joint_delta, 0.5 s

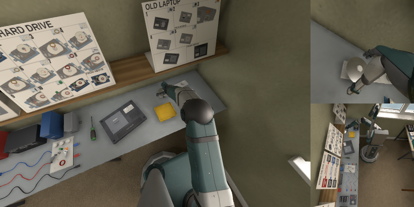R joints -75 61 78 0 3, 225 689 45, -1 9 -100, 29 95 8, 96, tips 15 -17 121, 21 110 122, 4 111 123. Torso joints 629. Base. Head 68 62. Camera -36 233 801, 18 43 -88, 93 -38 0

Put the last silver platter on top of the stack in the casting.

R497527446560463500t500500500i500500500m500500500 B500500500 E500500
